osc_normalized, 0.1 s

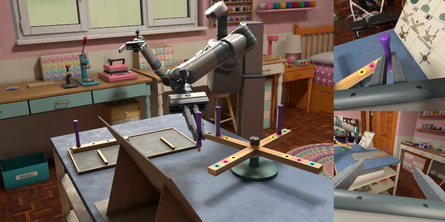R 617 -166 292, 13 99 -10, 99 -13 -5, 128. L 244 1060 170, -22 84 -50, 97 26 1, 12. Base. Camera 292 2027 548, 5 -95 -29, -100 -4 -4

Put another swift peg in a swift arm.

[0.000, 0.000, 0.000, 0.000, 0.000, 0.000, -1.00, -0.151, -0.004, -0.010, -0.006, -0.002, 0.070, 0.99, 0.000, 0.000, 0.000]
